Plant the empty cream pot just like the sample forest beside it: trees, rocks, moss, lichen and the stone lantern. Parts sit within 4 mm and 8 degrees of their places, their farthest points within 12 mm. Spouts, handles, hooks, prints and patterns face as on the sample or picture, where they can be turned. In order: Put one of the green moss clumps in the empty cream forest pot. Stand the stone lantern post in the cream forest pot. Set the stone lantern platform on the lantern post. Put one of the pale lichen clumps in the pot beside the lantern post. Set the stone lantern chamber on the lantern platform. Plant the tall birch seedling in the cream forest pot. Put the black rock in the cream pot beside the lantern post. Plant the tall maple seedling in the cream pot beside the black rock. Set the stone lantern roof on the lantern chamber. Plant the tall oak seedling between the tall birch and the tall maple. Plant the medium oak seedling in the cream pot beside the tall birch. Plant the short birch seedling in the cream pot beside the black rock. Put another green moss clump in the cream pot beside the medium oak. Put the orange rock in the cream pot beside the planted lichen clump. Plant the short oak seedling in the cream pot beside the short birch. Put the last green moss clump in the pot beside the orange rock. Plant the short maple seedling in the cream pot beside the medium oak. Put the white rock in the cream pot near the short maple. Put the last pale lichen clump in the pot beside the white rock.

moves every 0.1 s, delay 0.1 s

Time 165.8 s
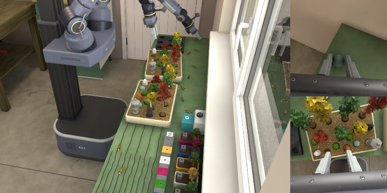C537 R513681635525597496482500402037e459570597 L597728734564576511516500401029e501630726

hold
L499498500500500500497
R499499498 L498497499500500500496
R499495493500500499500 L496491498500500500509
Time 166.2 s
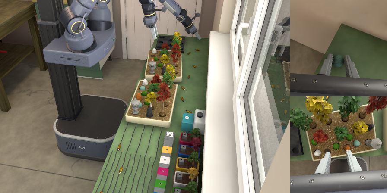C537 R513681636525597496482500402037e459570597 L597727735564576511516500401027e501630726

R499490486499501498500 L493483495500499500497
R498481476499501497500 L488472486498499498496
R498473468499500496500 L482467474496500496509
R499469461499500495500 L475466467494501494500
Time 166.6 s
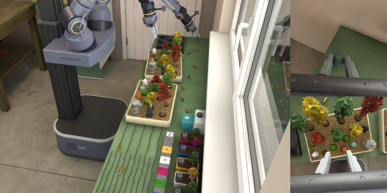C537 R513677631527596494481500402037e456567593 L595722732564576510517499401027e502621722

R501470458499500494500 L470468464492502492509
R503475453499500494500 L464471465490503490497
R504482449499500494500 L461475465490504489509
R505490447499501495500 L459479464490504488500
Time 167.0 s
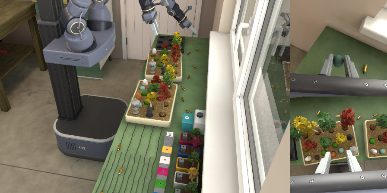C537 R514665611535593494481500402037e443560578 L582707716574567499513484402027e502599699

R505496447499501495500 L456481462491504488500
R504501458499500496500 L455485465493502491500
R502503471499500497500 L454487465494500493500
R501503486 L454490465497497495500
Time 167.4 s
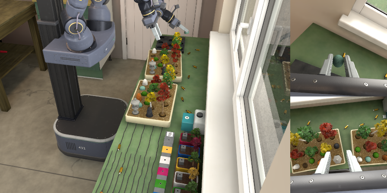C537 R517663593540591493481501402037e439559571 L566701703582556490506473404027e499593696

R500501495 L453492465499495498500
L452495465501492502500
L452497467503489505500
L452500467505486508500
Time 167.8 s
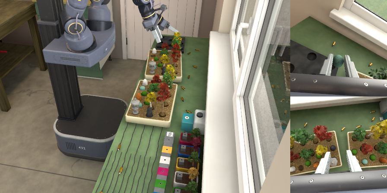C537 R517664590541591492481500402037e439559570 L545697687584554496514471405026e496587682

L455502469506485510500e480487441
L457504469506485512500e472487438
L460505470506484512500e467488440
L463507470505484512500e464492445
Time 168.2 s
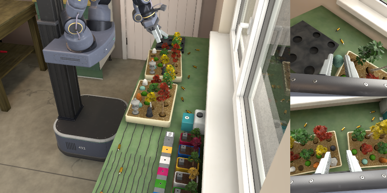C537 R517664590541591492481500402037e439559570 L528698674574565517537482409026e486582658

L466509468505485512500e462496449
L470514463504486511500e467503453
L475519460503487510500e479511463
L482521467502489508500e493516474
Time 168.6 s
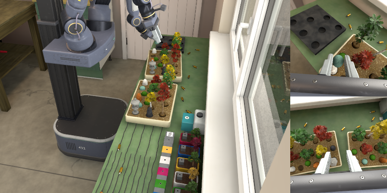C537 R517664590541591492481500402037e439559570 L515703660558574535556495417026e474582639

L490520480501492505500
L496513492
L499506499
hold
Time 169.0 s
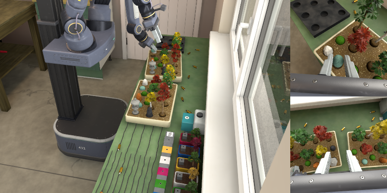C537 R517664589541591492481500402037e439559570 L512710652550576541563500423026e474587634

hold
hold
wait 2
R499500502 L500499501
hold
